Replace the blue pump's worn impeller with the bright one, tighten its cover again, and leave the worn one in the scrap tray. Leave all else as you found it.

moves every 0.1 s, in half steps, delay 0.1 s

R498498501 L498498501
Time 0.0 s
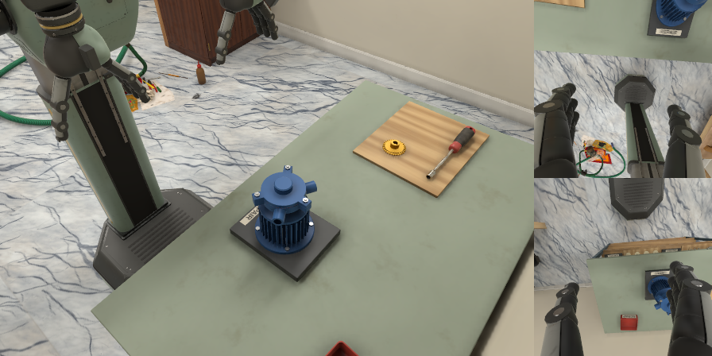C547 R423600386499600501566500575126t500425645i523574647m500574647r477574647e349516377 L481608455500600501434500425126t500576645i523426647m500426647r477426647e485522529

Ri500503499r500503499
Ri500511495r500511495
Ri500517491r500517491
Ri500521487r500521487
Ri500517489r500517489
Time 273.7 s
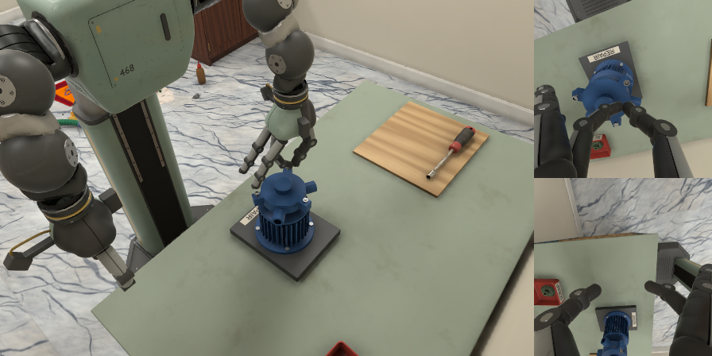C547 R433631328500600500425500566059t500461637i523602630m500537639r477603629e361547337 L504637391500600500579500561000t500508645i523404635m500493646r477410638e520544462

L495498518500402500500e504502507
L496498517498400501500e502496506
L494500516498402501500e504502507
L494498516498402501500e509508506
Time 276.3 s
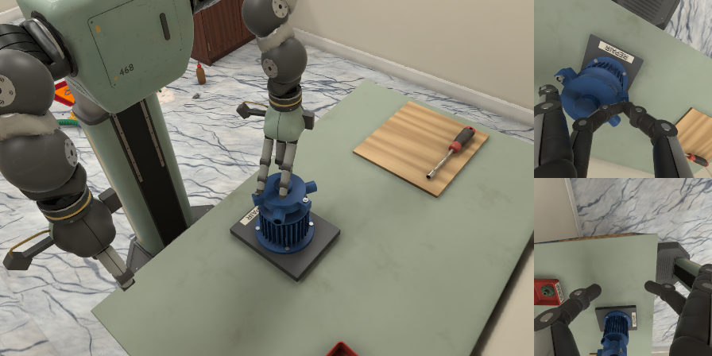C547 R433631328500600500425500566059t500461637i523602630m500537639r477603629e361547337 L502643396500600500562500578000t500508645i523406637m500495644r477408637e519541465

L502514506502610499500m500506499
L503514505502614499500t500492498
L503514505502614499500e482484490
L502514503502612499500e479482490
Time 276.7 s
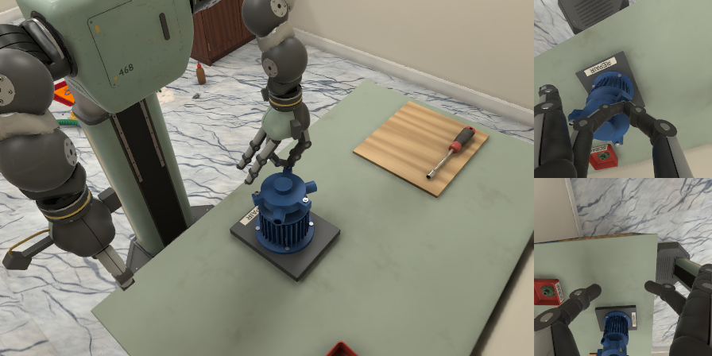C547 R433631328500600500425500566059t500461637i523602630m500537639r477603629e361547337 L502643397500600500599500516000t500507645i523406637m500495644r477408638e515537464

L502514503502610499500m500507499e484488489
L501514502502612499500e495502492
L501514502502614499500m500508498e500506493
L501514502502612499500t500492497i500498498m500509498r500501501e503508493
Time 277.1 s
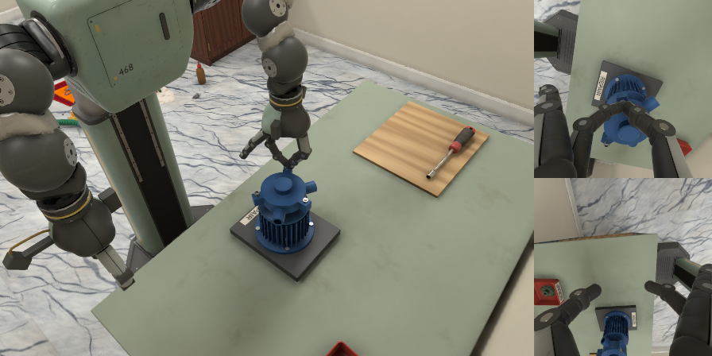C547 R433631328500600500425500566059t500461637i523602630m500537639r477603629e362548337 L503643397500600500579500438000t500507645i523406637m500495644r477408638e512534464

L499514503502612499500t500491496i500499499m500510497r500502501e502506492
L499514503500612500500t500490495m500512496e504508495
L499514503500614500500t500489495i500499499m500513496r500502501e501506494
L499514503502614499500i500499499m500514495r500504502e503508493
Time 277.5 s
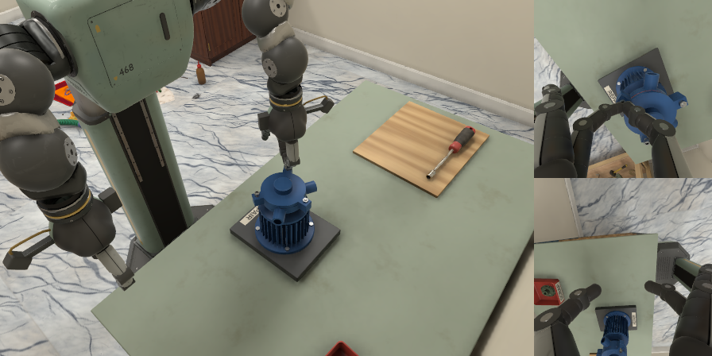C547 R433631328500600500424500566059t500461637i523602630m500537639r477603629e361548337 L502643396500600500508500400000t500507645i523409639m500495644r477410639e512534464

L499514503502614499500t500488494i500499499m500515494r500506503e502506492
L499514503502612499500t500487494i500499499m500516494r500506504e506508494
L500514504500612500500m500517493r500506503e503506493
L500514504500612500500i500498499r500506503e504508495
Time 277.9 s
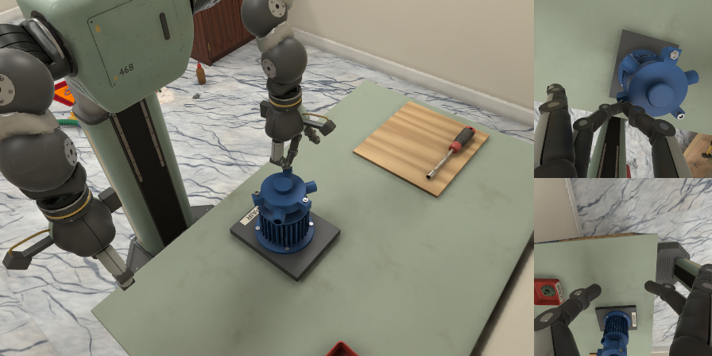C547 R433631328500600500425500566059t500461637i523602630m500537639r477603629e361547337 L502643397500600500431500428000t500507645i523413641m500495644r477416642e512534464

L499514503502612499500t500486493r500504502e501506494
L499514503502610499500i500498498r500503501e505510492
L499512503500612500500r500502501
L499512503500612500500r500502501
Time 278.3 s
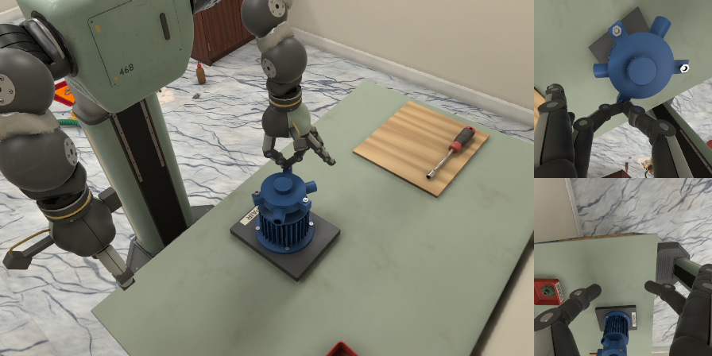C547 R433631328500600500424500566059t500461637i523602630m500537639r477603629e361547337 L502643397500600500401500513000t500507645i523415642m500495644r477421645e512534464

L499512503502606499500
L499512503502566499500
L499512503500524500500
hold
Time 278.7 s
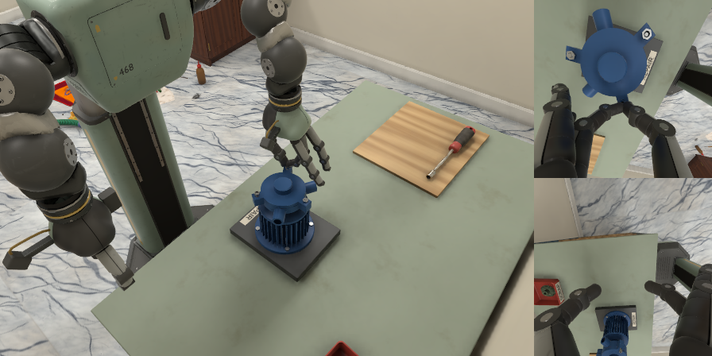C547 R433631328500600500425500566059t500461637i523602630m500537639r477603629e361548337 L502643397501600500413501550000t500507645i523416643m500495644r477422645e508531463

hold
L501498502
L501486502501494502500i500495497
L501486502500454500500m500518492
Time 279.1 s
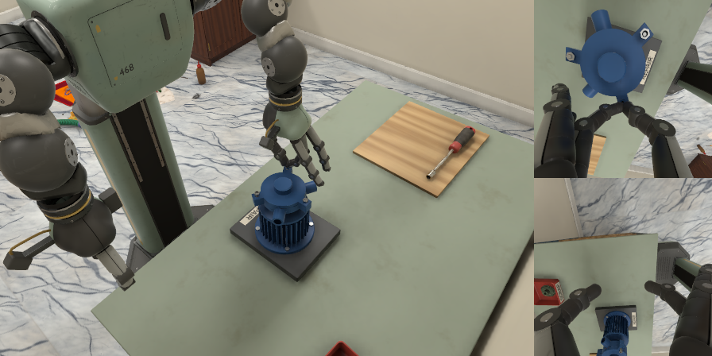C547 R433631327500600500425500566059t500461637i523602630m500537639r477603629e361548337 L503643397500600501412500548000t500507645i523416643m500494645r477422645e508531464

L498490504498412501500
L499496506498392501500
L500500504498390501500
L499502503498388501500e519522497
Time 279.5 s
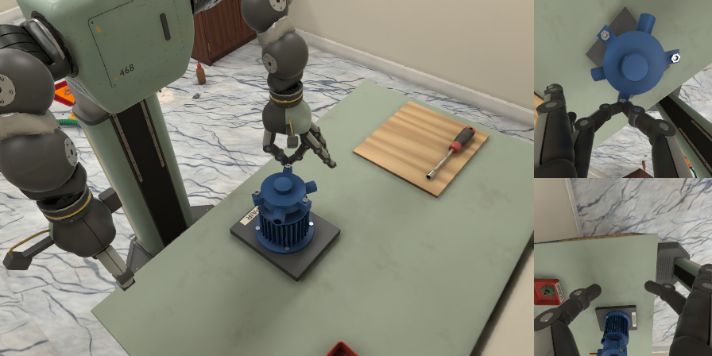C547 R433631328500600500425500566059t500461637i523602630m500537639r477603629e361547337 L503641397500600500403500477000t500507645i523411640m500495645r477422645e514535465

L499500503500390500500
L497500502500390500500t500489495i500502501m500514494r500503501
L498500504498390501500t500496498i500503502m500504499r500506502
L499500503498390501500t500497498i500498499m500502499r500498499
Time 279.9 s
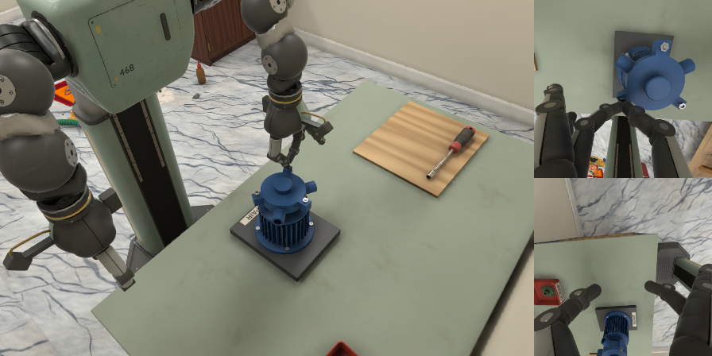C547 R433631328500600500425500566059t500461637i523602630m500537639r477603629e361548337 L502642397500600500451500413000t500507645i523413641m500494646r477425646e518540465

L499500503498388501500t500498498i500496497r500491496e514520496
L499500503500390500500i500494495r500488494
L499500503500390500500i500494495r500490495
L499500503498390501500i500493495r500493496
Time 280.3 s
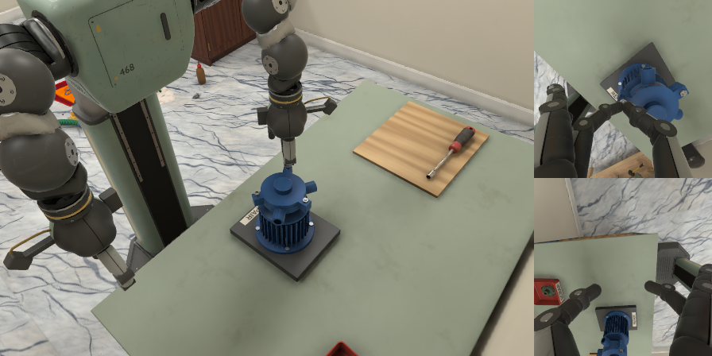C547 R433631328500600500425500566059t500461637i523602630m500537639r477603629e361547337 L503642397500600500531500405000t500508645i523412640m500494646r477415641e521544465

L499500503498388501500i500493495r500495497e512522497
L499500503500388500500
L498500504500388500500e500504496
L499498503498388501500m500502499e499500498
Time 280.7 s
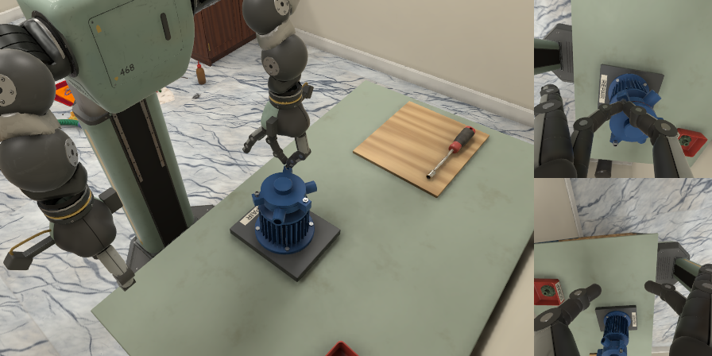C547 R433631328500600500424500566059t500461637i523602630m500537639r477603629e361548337 L503642397500600500595500469000t500508645i523407637m500494646r477410638e523547465

L499498503498388501500r500499500e501504497
L499500503498390501500i500497498e498500497
L499500503498388501500
L499498503500388500500e500502496
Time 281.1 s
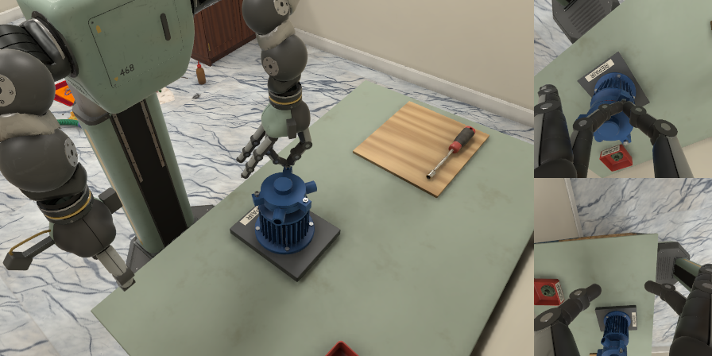C547 R433631328500600500425500566059t500461637i523602630m500537639r477603629e361548337 L502642397500600500592500540000t500508645i523405636m500493646r477409638e524548465

L500500504500388500500r500500499e498498497
L499500503498388501500r500499499e502504499
L499500503498390501500r500500499e500500500
L500498504498388501500e499500498
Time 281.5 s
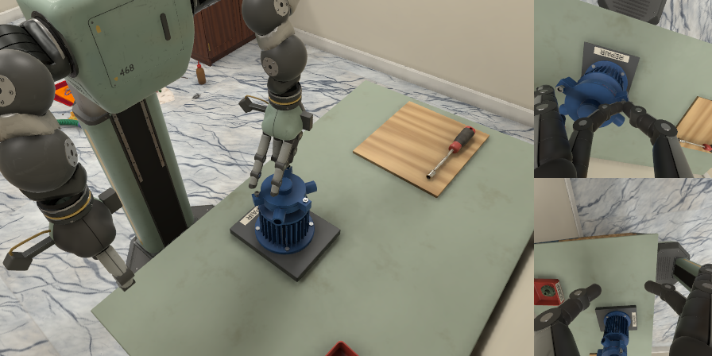C547 R433631328500600500425500566059t500461637i523602630m500537639r477603629e361548337 L503642397500600500532500595000t500508645i523404635m500493646r477409638e523548465

L499498503498390501500
L499500503498390501500
L500502504500396500500
L500512504500436500500r500500501
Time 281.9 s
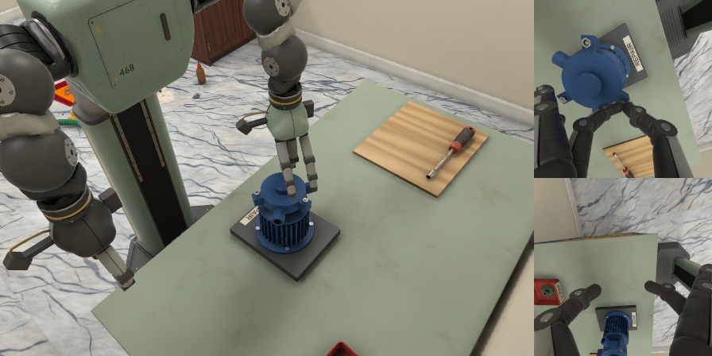C547 R433631328500600500425500566059t500461637i523602630m500537639r477603629e361548337 L503642397500600500453500588000t500508645i523404635m500493646r477409638e526552464

L499522503500484500500
L498518504500542500500
L499516506502590499500t500492497m500508498
L499516506503610501500t500488494i500502501m500515494r500503501e491490494
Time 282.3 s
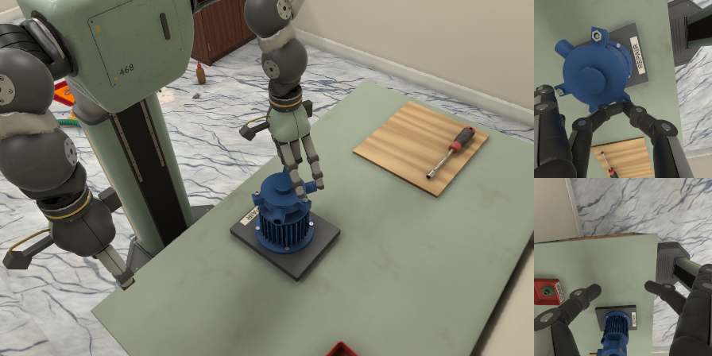C547 R433631328500600500425500566059t500461637i523602630m500537639r477603629e361548337 L503643396501600499474501596000t500508644i523404635m500494644r477409638e526552464

L499516506503614501500t500487494i500504503m500516493r500504503e490486495
L499514506502614499500t500487494i500505504r500506503e488484496
L499514506502614499500i500507504m500516494r500507504e488486496
L500514504503614501500t500502501i500490492m500495503r500485489e490488495
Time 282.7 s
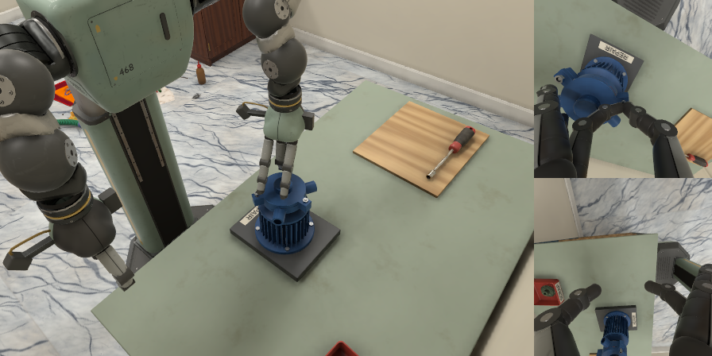C547 R433631328500600500425500566059t500461637i523602630m500537639r477603629e361548337 L502643396501600500553500585000t500507644i523409639m500495643r477416642e523547464

L500514504503614501500t500499501m500498503e488486493
L500514504502614499500m500499503e487484494
L500514504502614499500e485484495
L500514504502614499500e487486494
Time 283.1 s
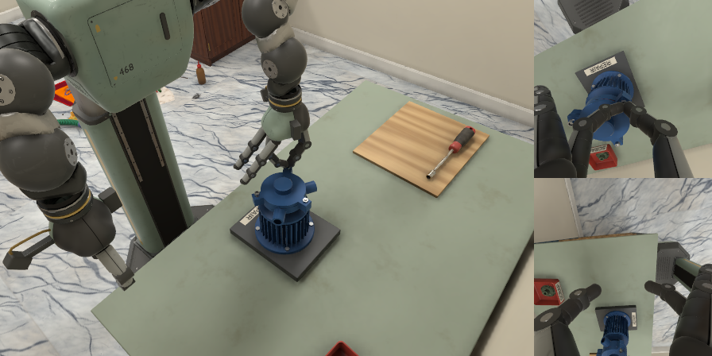C547 R433631328500600500425500566059t500461637i523602630m500537639r477603629e361548337 L502643396501600500599499517000t500509645i523399631m500495644r477399630e519542464

L500514504502614499500t500497500m500500503e487486494
L502514503502614499500e484484494
L503514505502614499500t500497499m500498502e481484493
L502516503502612499500t500493496i500501500m500504498r500501500e481484493
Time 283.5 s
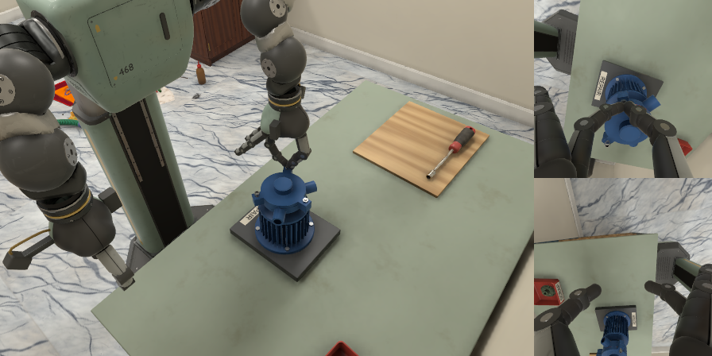C547 R433631328500600500425500566059t500461637i523602630m500537639r477603629e361548337 L502643397501600500579499439000t500509646i523398630m500495645r477398630e516538464

L502516503502614499500i500502502r500502502e480484491
L502514503502614499500i500503502r500503503e490494492
L502512503502612499500t500494497i500502501m500506499r500502502e498502494
L502512503502614499500t500493498i500502502m500507499r500502502e503506493
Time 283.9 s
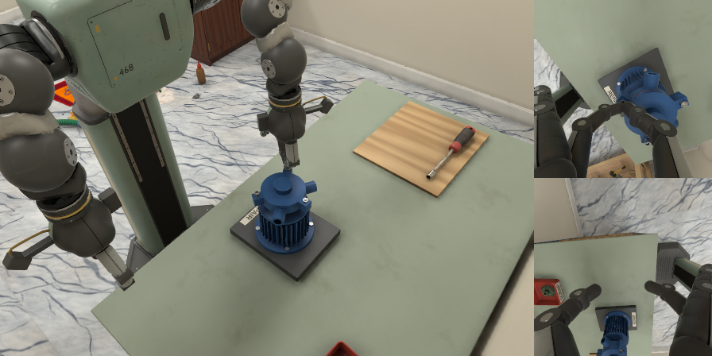C547 R433631328500600500425500566059t500461637i523602630m500537639r477603629e361548337 L502644396501600500508500400000t500507644i523403634m500494643r477402633e513535464

L503512505502614499500t500492497i500506505m500508498r500503502e501506494
L502512503502612499500m500509498r500503503e504506495
L502512503502612499500t500490496i500505503m500510497r500503503e501506494
L502512503502614499500t500490495i500501501m500511496r500505503e498502494
